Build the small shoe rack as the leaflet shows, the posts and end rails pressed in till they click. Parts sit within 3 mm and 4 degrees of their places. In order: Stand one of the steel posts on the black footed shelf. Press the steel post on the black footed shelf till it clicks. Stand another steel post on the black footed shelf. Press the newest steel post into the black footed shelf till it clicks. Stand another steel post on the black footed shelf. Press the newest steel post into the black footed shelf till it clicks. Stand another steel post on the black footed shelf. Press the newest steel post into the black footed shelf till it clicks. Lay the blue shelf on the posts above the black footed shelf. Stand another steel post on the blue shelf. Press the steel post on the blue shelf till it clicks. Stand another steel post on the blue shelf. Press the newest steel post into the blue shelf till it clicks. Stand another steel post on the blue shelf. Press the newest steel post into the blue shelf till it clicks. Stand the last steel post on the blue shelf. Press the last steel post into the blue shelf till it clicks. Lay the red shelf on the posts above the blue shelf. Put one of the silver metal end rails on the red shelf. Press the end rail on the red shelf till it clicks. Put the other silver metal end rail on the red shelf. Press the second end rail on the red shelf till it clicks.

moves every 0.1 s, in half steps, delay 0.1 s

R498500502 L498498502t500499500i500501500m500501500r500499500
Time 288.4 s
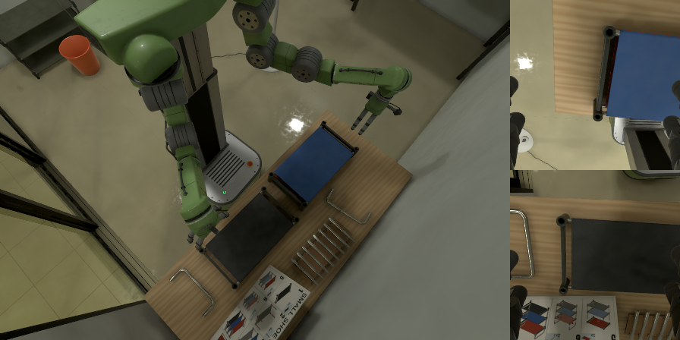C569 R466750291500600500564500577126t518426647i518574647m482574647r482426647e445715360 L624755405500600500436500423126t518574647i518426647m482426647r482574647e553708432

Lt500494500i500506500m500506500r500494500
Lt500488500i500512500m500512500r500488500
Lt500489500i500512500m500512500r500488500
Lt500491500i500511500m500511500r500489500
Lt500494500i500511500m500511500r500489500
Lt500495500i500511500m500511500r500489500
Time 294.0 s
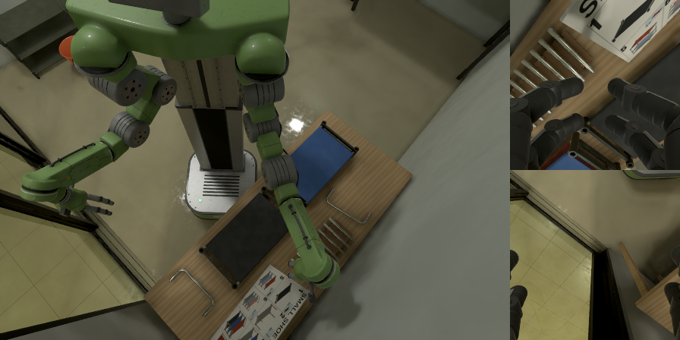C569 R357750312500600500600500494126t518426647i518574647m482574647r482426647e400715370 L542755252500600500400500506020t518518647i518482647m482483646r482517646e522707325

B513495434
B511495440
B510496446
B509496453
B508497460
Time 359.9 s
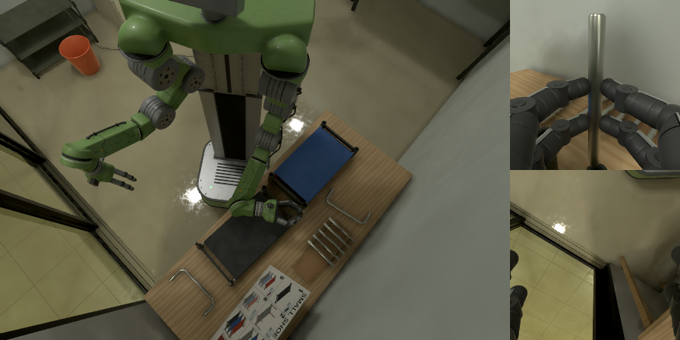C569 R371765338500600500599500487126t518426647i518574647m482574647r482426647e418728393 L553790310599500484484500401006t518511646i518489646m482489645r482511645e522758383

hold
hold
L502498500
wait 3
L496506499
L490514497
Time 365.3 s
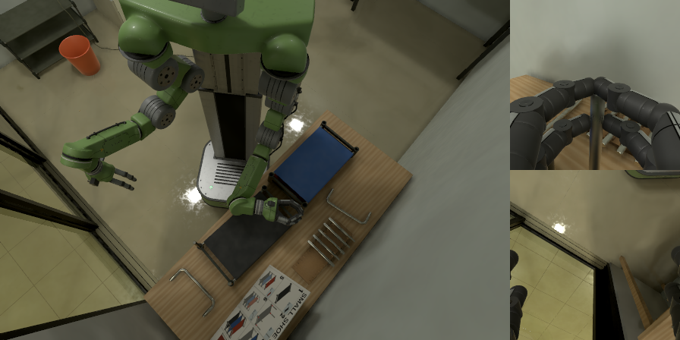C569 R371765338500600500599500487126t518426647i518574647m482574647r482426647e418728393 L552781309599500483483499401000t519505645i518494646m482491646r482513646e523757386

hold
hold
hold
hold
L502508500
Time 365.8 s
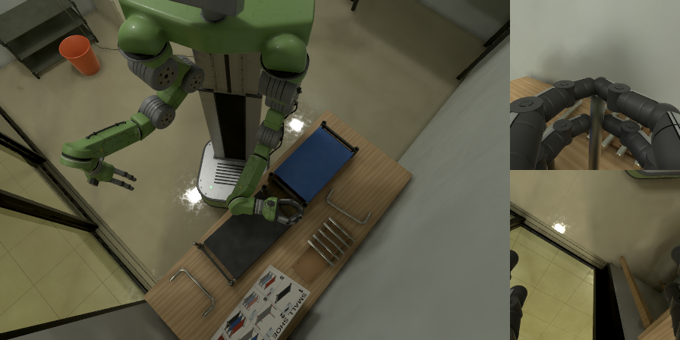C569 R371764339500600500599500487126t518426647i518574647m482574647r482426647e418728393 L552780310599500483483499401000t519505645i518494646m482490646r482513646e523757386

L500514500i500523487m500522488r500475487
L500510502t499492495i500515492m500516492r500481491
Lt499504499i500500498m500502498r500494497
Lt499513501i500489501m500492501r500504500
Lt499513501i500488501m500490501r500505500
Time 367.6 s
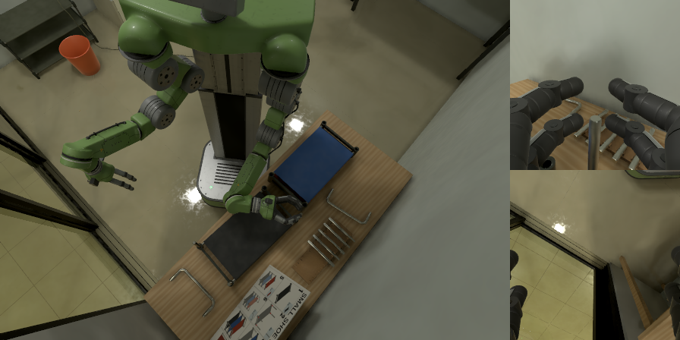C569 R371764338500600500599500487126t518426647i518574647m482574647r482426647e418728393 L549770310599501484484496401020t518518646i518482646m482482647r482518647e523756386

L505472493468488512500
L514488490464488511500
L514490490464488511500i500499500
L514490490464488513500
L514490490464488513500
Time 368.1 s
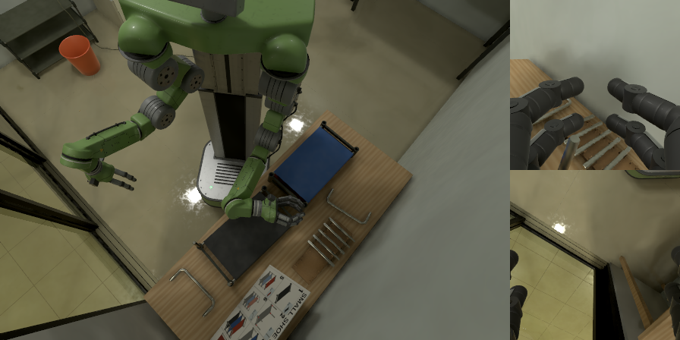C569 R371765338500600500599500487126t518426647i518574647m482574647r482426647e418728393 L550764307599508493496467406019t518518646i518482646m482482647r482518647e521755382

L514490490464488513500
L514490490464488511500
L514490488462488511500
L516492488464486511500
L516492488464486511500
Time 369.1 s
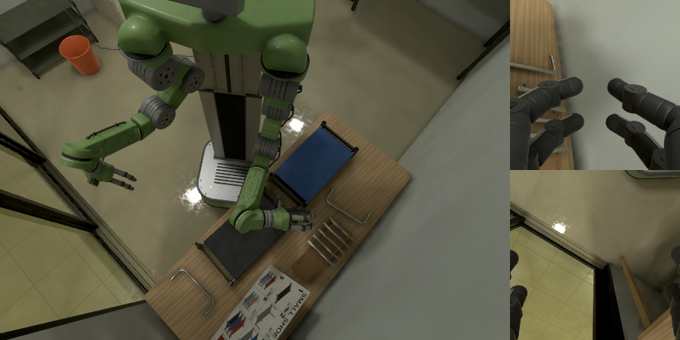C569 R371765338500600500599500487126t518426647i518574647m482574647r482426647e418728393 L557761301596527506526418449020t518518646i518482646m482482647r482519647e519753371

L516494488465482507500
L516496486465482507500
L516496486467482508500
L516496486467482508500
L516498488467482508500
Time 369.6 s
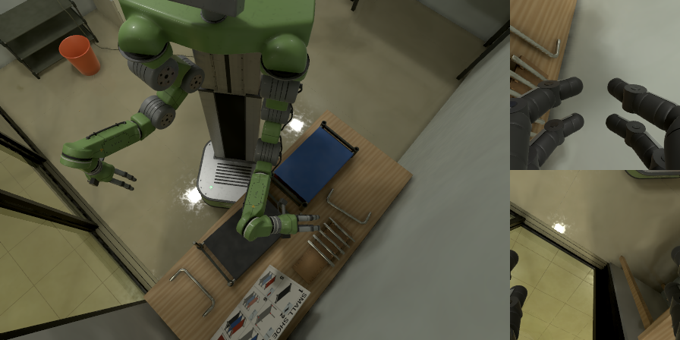C569 R371765338500600500599500487126t518426647i518574647m482574647r482426647e418728393 L561760297592536512538409482020t518518646i518482646m482482647r482519647e519751364

L514498488465480507500
L514498486465478505500
L516498486467478506500
L516502486467480506500
L516502486467480506500
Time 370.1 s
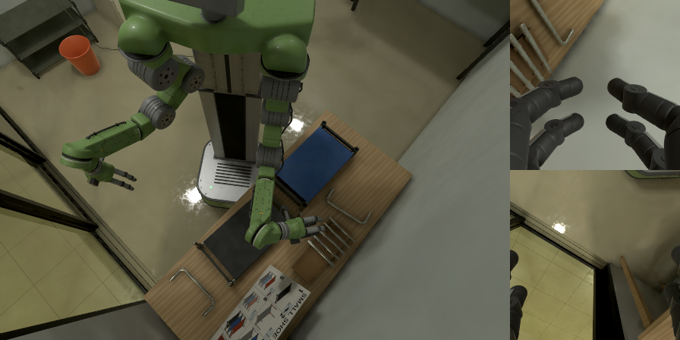C569 R371765338500600500599500487126t518426647i518574647m482574647r482426647e418728393 L565760293588545517542411518020t518518646i518482646m482482647r482519647e520749358

L516502486467478506500
L514500486467476506500
L514502486469476506500
L516504486469476506500
L516504486469476504500
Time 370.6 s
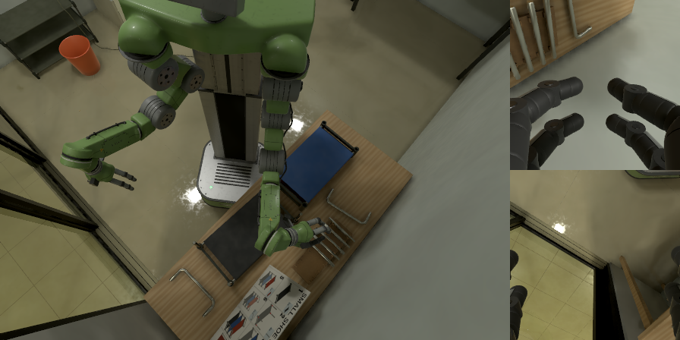C569 R371764338500600500599500487126t518426647i518574647m482574647r482426647e418728393 L568761289582554520539422548020t518518646i518482646m482482647r482519647e522745352

L514506488469476504500
L514506488469474504500
L514506488469474504500
Re500498498 L514508488471474504500e511494479
L514508488471474504500
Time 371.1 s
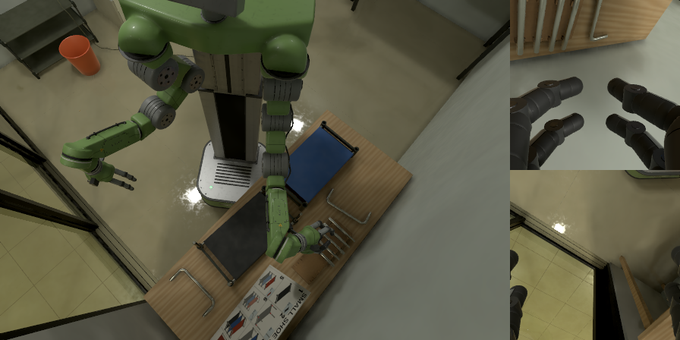C569 R371764338500600500599500487126t518426647i518574647m482574647r482426647e418728393 L572763286575562522527440576020t518518646i518482646m482482647r482519647e525742347

L514508488471472504500
L514508488471472504500
L512512489471472504500
L512512489473472504500
L512512489473470504500
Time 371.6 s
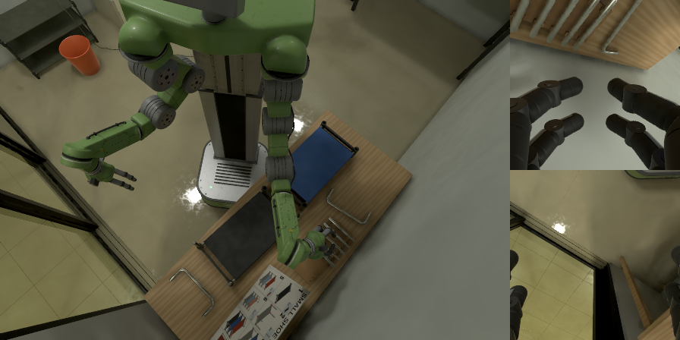C569 R371765338500600500599500487126t518426647i518574647m482574647r482426647e418728393 L575766282567570523507463593020t518518646i518482646m482482647r482519647e528740343

L512512489473470504500
L509514491473470502500
L509512493475472503500
L506508497486482502500
L502500500494494501500
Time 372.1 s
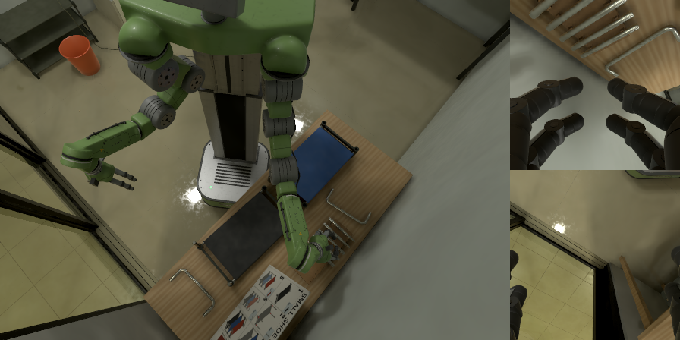C569 R371765338500600500599500487126t518426647i518574647m482574647r482426647e418728393 L578771279558578523479487597020t518518646i518482646m482482647r482519647e532737340

hold
hold
hold
hold
L505506497492486503500
L507514493481474503500
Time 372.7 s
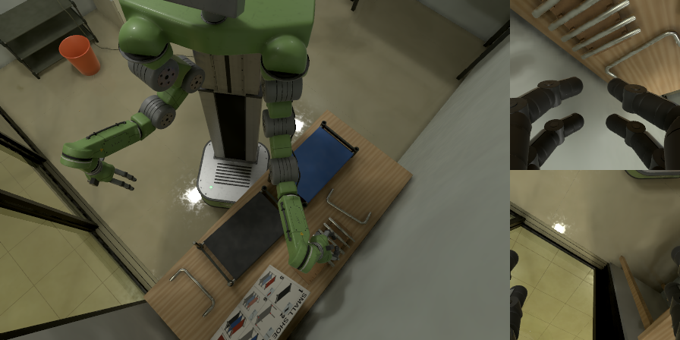C569 R371765338500600500599500487126t518426647i518574647m482574647r482426647e418728393 L578771279558578523479488597020t518518646i518482646m482482647r482519647e532737340

L509518491475468503500
L509516493475466503500
L507516495477466505500
L507518495479468505500
L507518495479466503500
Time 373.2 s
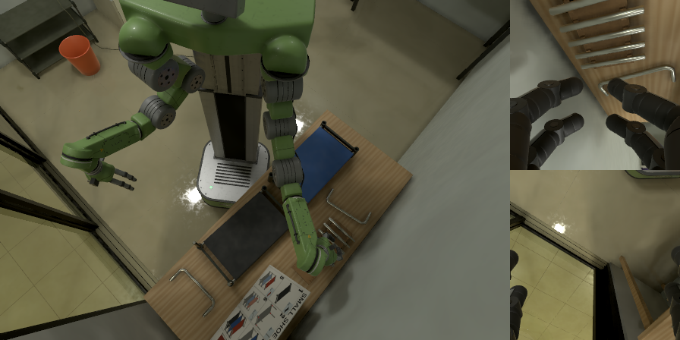C569 R371764338500600500599500487126t518426647i518574647m482574647r482426647e418728393 L579775276549584522453505588020t518518646i518482646m482482647r482519647e535734338

L505518495479466503500
L505520497479466505500
L504522499479466505500
L504520499481466503500
L504522499483464504500
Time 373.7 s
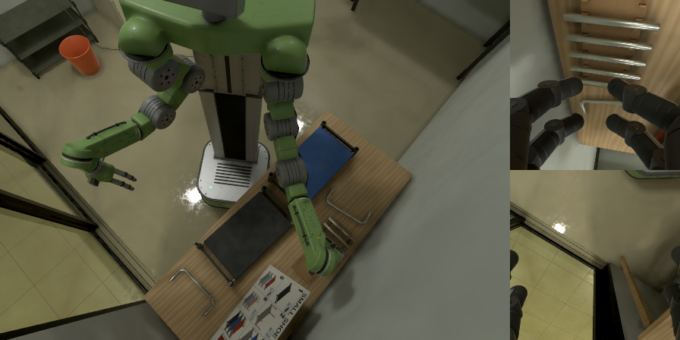C569 R371765338500600500599500487126t518426647i518574647m482574647r482426647e418728393 L581780275540589520430516570020t518518646i518482646m482482647r482519647e538733337

L502522498483464506500
Re498498498 L500522498483464506500e510506499
L502522500483464504500
L502524500485464504500
L500524502485464506500
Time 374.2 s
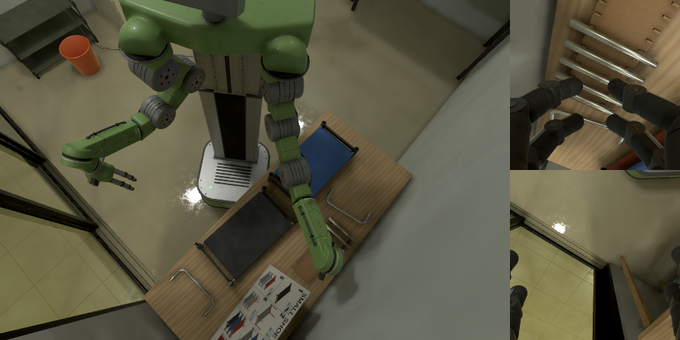C569 R371764338500600500599500487126t518426647i518574647m482574647r482426647e418728393 L581787274530594518410522537020t518518646i518482646m482482647r482519647e541733337

L500524502485462506500
L500526502487462506500
L500526502487464506500
L498524502487464506500
L498524502489462505500
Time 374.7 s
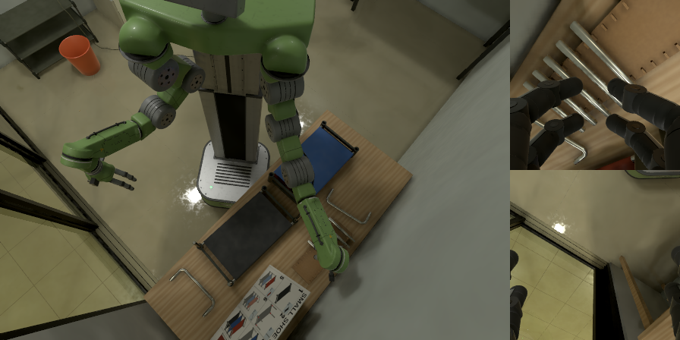C569 R371764338500600500599500487126t518426647i518574647m482574647r482426647e418728393 L581795273519597514402519502020t518518646i518482646m482482647r482519647e544734337

L498526502489462505500
L499526504489462507500
L499526504487462506500
L497526504487462506500
L495526503489462507500
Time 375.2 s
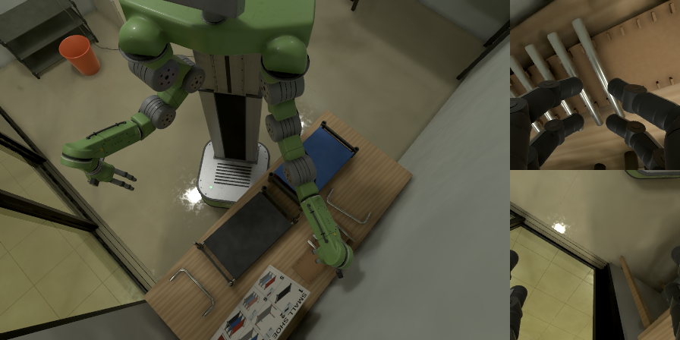C569 R371764338500600500599500487126t518426647i518574647m482574647r482426647e418728393 L580802273510599510407513466020t518518646i518482646m482482647r482519647e546735339

L497526504489462507500
L499524504491464507500
L497524504491466507500
L497518504493474505500
L497512504495482503500
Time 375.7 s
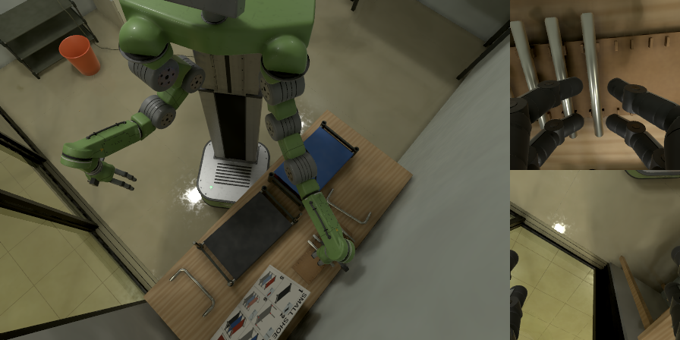C569 R371764338500600500599500487126t518426647i518574647m482574647r482426647e418728393 L579809274502600503423503437020t518518646i518482646m482482647r482519647e547737342

L500504502
L500500502498498500500
hold
L498498502
L500500502
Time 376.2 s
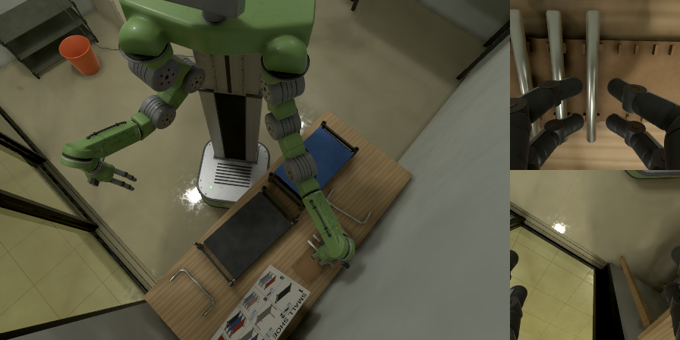C569 R371764338500600500599500487126t518426647i518574647m482574647r482426647e418728393 L579811274500600500428500430020t518518646i518482646m482482647r482519647e547738343

L504512503500498500500
L508524503
L505530505
L502526502
L500526502
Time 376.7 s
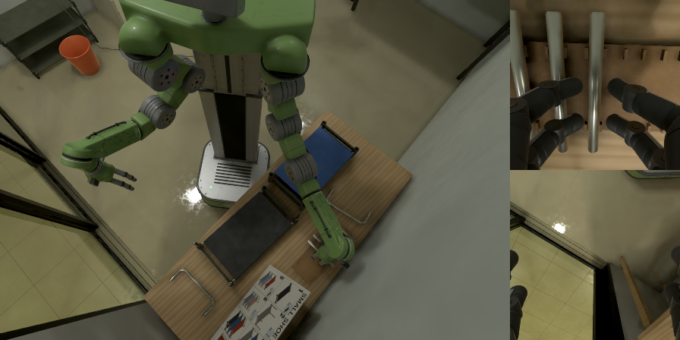C569 R371764338500600500599500487126t518426647i518574647m482574647r482426647e418728393 L580815274500600501429500430020t518518646i518482646m482482647r482519647e548738343

L500522502
L500514502
hold
Lt500496500i500504500m500504500r500496500
hold
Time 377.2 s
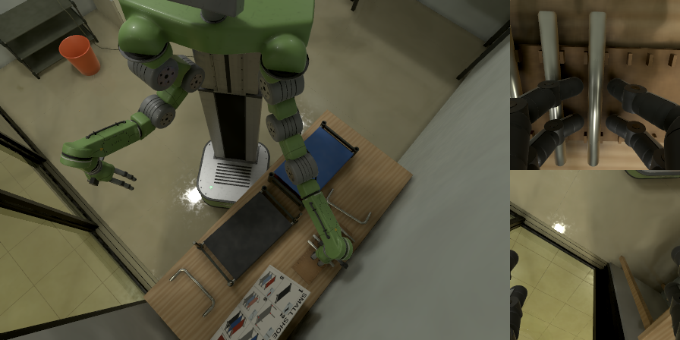C569 R371765339500600500599500487126t518426647i518574647m482574647r482426647e418728393 L580819274500600500429500430020t518518646i518482646m482482646r482518646e549739341

Lt500496500
Lt500496500i500504500m500504500r500496500
Lt500496500i500504500m500504500r500496500
Lt500496501m500499501
L497510506t500501500i500499500r500496500
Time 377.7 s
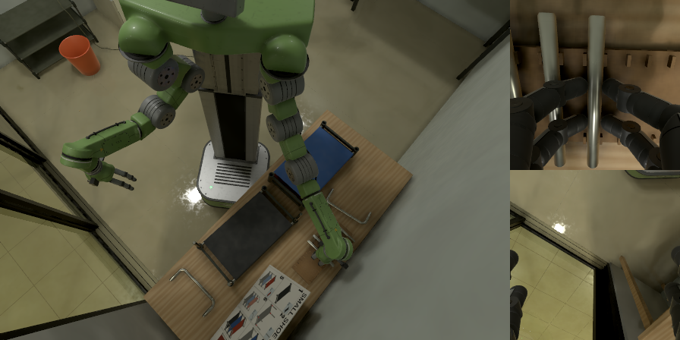C569 R371765339500600500599500487126t518426647i518574647m482574647r482426647e418728393 L581819273501600500429500430010t518513646i518486646m482486646r482513646e549739342

Lt500497498i500505498m500505498r500496498
Lt500491495i500516493m500516493r500487494
Lt500484492i500525488m500524488r500478489
L497498506t500483492i500525488m500525488r500477488
L497480506
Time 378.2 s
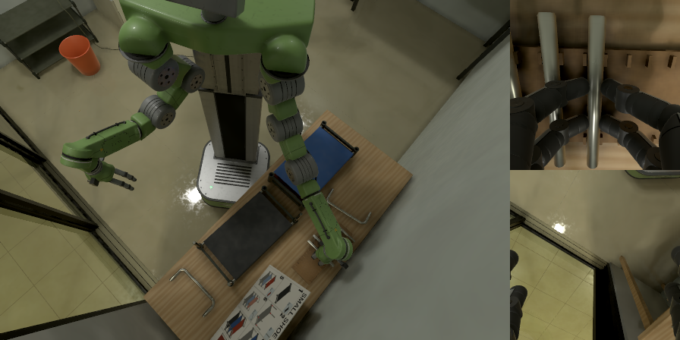C569 R371765338500600500599500487126t518426647i518574647m482574647r482426647e418728393 L581819274501600500429500430007t518511645i518488645m482488645r482511645e548739342

L499452504i500523489m500523489
Re500498500 L500426502e497494508
L500414502e497490506
L498414502
L500424502
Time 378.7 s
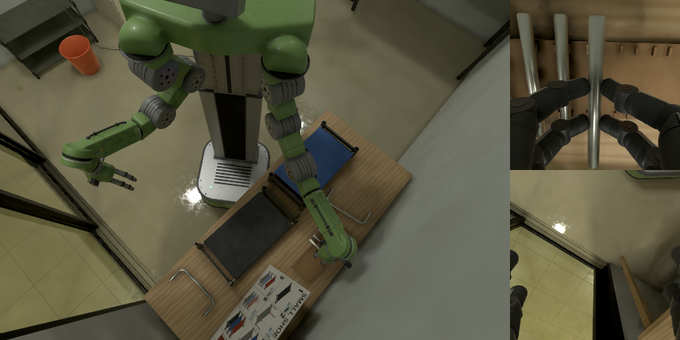C569 R371764338500600500599500487126t518426647i518574647m482574647r482426647e418727393 L580806274500600500429500430006t518511645i518489646m482489645r482511645e547738344

L500438500
L500460502
L500480502
hold
hold
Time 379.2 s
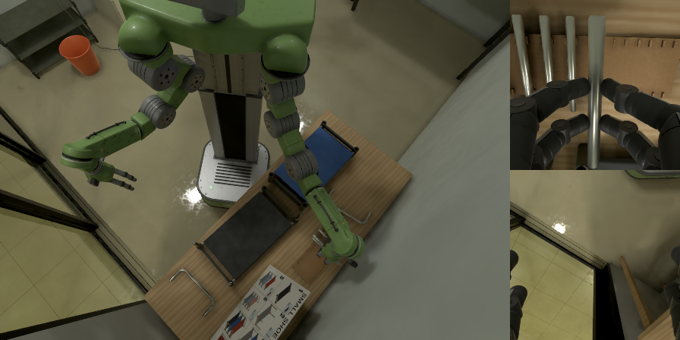C569 R371764338500600500599500487126t518426647i518574647m482574647r482426647e418727393 L580793274500600500429500430006t518511645i518489646m482489645r482511645e547734344

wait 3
L498498502
hold
L498498502
hold
hold
B499498503
B496493513
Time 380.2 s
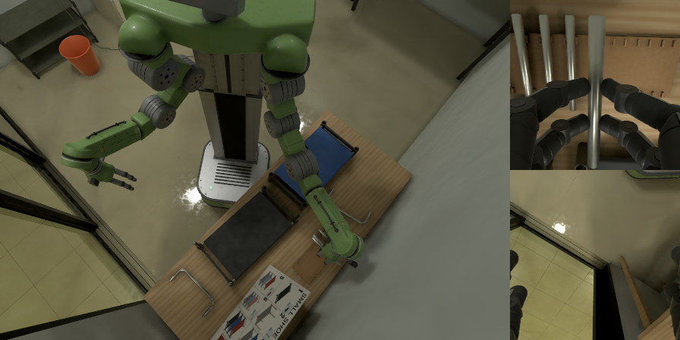C569 R371764338500600500599500487126t518426647i518574647m482574647r482426647e418727393 L580793274500600500429500430006t518511645i518489646m482489645r482511645e547734344

B492486528
B488479543
B484472555
B481467565
B480463572
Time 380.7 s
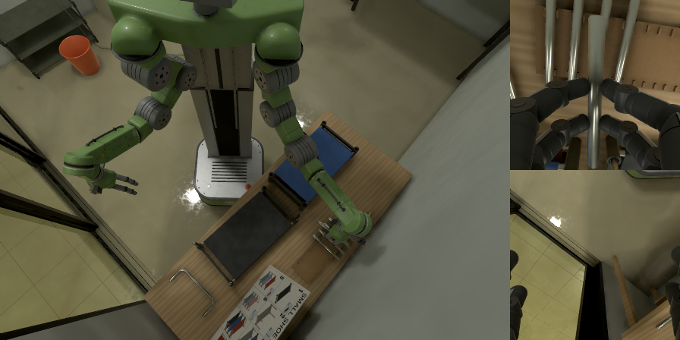C569 R374764331500600500600500500126t518426647i518574647m482574647r482426647e414727392 L590793296500600500439500421006t518511645i518489646m482489645r482511645e548734358

B480462575
B480462575
B481464571
B483466565
B485472556
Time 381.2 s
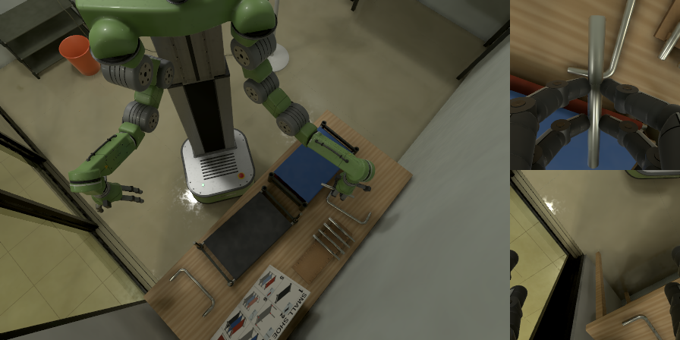C569 R381764318500600500596500527126t518426647i518574647m482574647r482426647e404727387 L599793341500600500462500407006t518511645i518489646m482489645r482511645e542734390

B488478545
B491485530
B496492515
hold
hold
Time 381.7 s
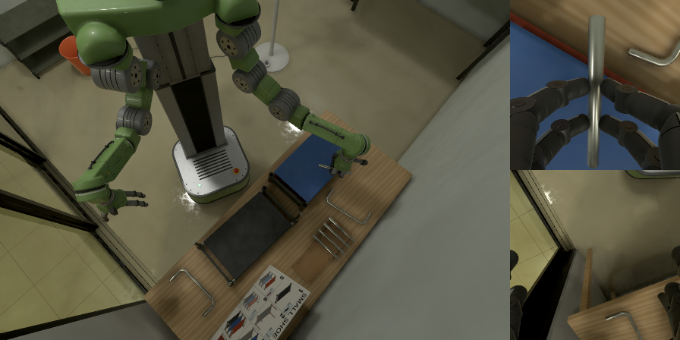C569 R385765312500600500592500538126t518426647i518574647m482574647r482426647e399727384 L599792362500600500474500404006t518511645i518489646m482489645r482511645e536734406

hold
hold
Li500524488
hold
hold
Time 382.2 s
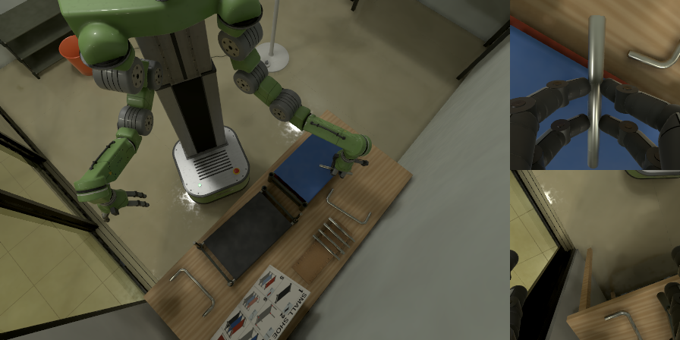C569 R386764312500600500592500538126t518426647i518574647m482574647r482426647e399727384 L599793362500600500474500404006t518511645i518489646m482489645r482511645e536734405

hold
hold
L496498501502508500500
L492494501506518501500
L488492498510528501500
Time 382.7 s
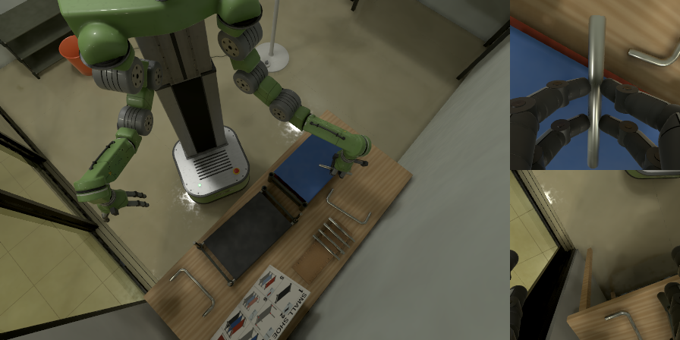C569 R386764312500600500592500538126t518426647i518574647m482574647r482426647e399727384 L599793362500600501470501405006t518511645i518489646m482489645r482511645e536734405

L486492498512534502500
L484494498512536502500
L484492498512538502500
L484492498514538502500
L484492496514538502500
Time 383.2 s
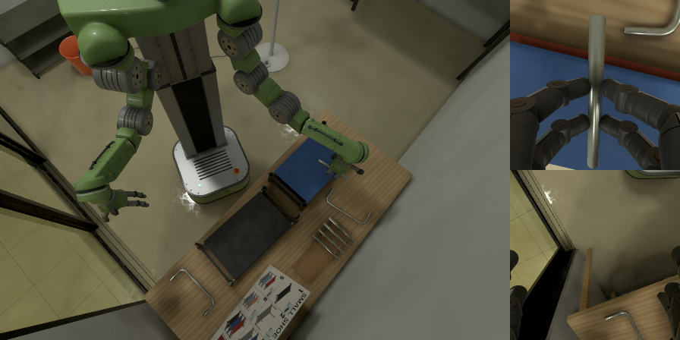C569 R386764312500600500592500538126t518426647i518574647m482574647r482426647e399727384 L595791361501599512442510419006t518511645i518489646m482489645r482511645e535733402

L484492498514536504500
L484492498514536504500
L484494498512536502500
L484494498512538502500
L482492498514538504500
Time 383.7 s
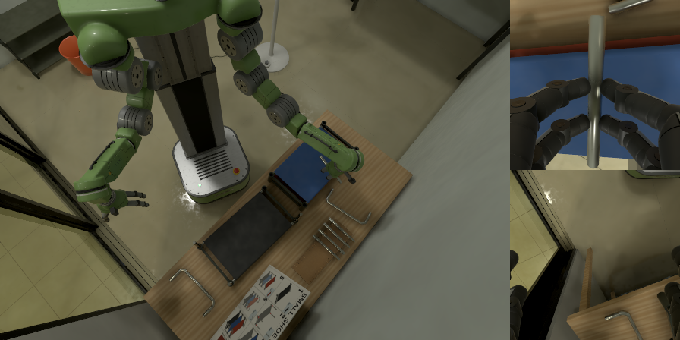C569 R386764312500600500592500538126t518426647i518574647m482574647r482426647e399727384 L592789360504597523418517445006t518511645i518489646m482489645r482511645e533732398

L484492498516536504500
L484492498514536504500
L484494498514536504500e487510490
L484494498514536504500e485512490
L484492498514536504500
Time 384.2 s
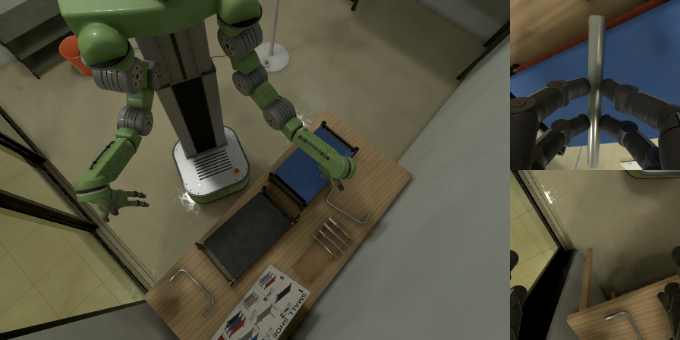C569 R386765312500600500592500538126t518426647i518574647m482574647r482426647e399728384 L588788359510594533404519477006t518511645i518489646m482489645r482511645e530733396

L482492498515538506500
L482494498515536506500
L484494498516536504500
L484494498516536504500
L482494500515536506500
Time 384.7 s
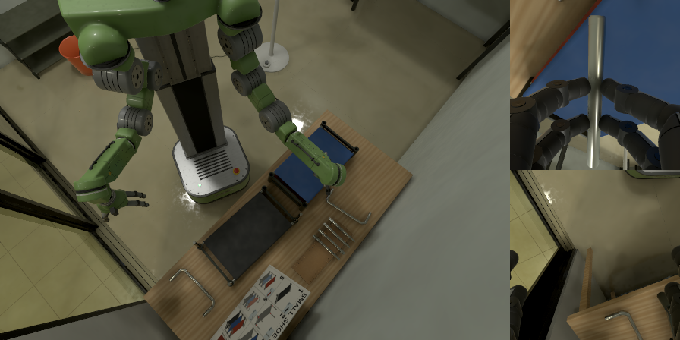C569 R386764312500600500592500538126t518426647i518574647m482574647r482426647e399728384 L584786358519589541402515513006t518511645i518489646m482489645r482511645e526735394

L482494500515536506500
L484492500517534506500
L484494498517534506500
L482494498517534506500
L482494498519534507500
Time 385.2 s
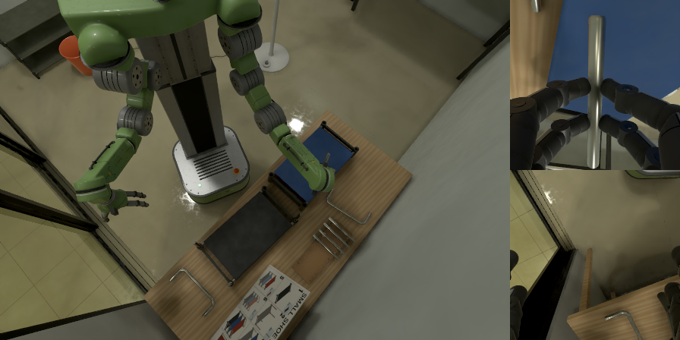C569 R386764312500600500592500538126t518426647i518574647m482574647r482426647e399728384 L580785358528584546411505545006t518511645i518489646m482489645r482511645e521737393

L484494498519534509500
L484494498519534509500
L482496500519532509500
L482496500521532507500
L482496500521532507500
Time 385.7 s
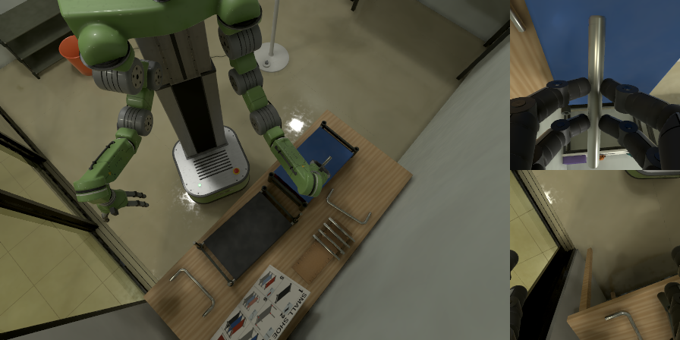C569 R386765312500600500592500538126t518426647i518574647m482574647r482426647e399728384 L576783357537578551429489569006t518511645i518489646m482489645r482511645e517740393

L482496498521532509500
Re500498498 L482496498521532509500e484516500
L482494498523532509500
L482494500523530509500
L482496500523530509500
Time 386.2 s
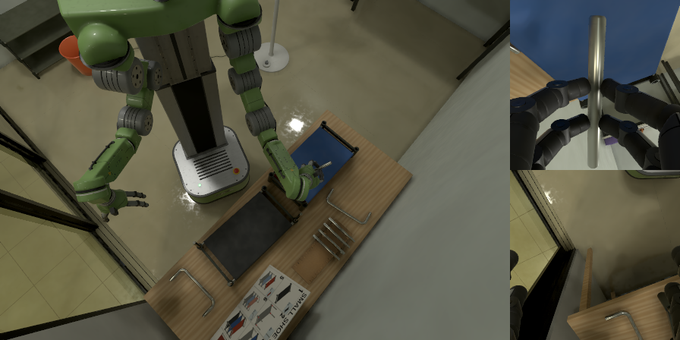C569 R386765312500600500592500538126t518426647i518574647m482574647r482426647e399727384 L572782356546571553453468583006t518511645i518489646m482489645r482511645e512743393

L482498500523530507500
L482496498523530507500
L482496500523530509500
L482496500525530509500t500485493i500524487
L480498499525530508500
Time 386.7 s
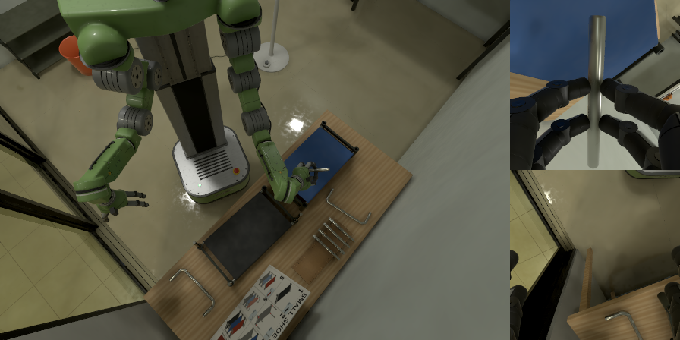C569 R386765312500600500592500538126t518426647i518574647m482574647r482426647e399728384 L567781355556563553480448583006t518511645i518489646m482489645r482511645e508746395

L480496497525528508500
L480498499525528508500
L482498500527528508500
L480498499527528508500
L482496500525526508500
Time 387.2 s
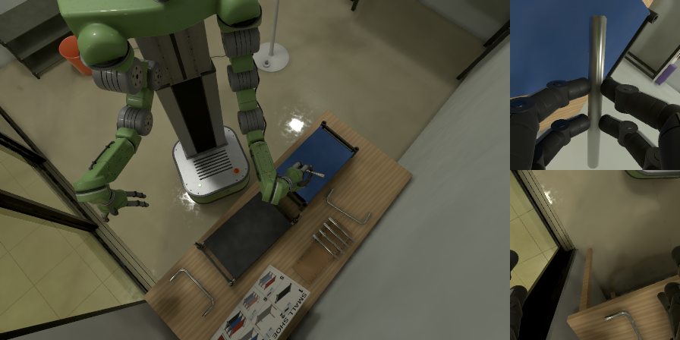C569 R386765312500600500592500538126t518426647i518574647m482574647r482426647e399728384 L563781354565556552503430572006t518511646i518489645m482489645r482511645e503749397

L488498500516516504500
hold
hold
L500500502500500500500
L498500502502502500500
L492498501512510504500
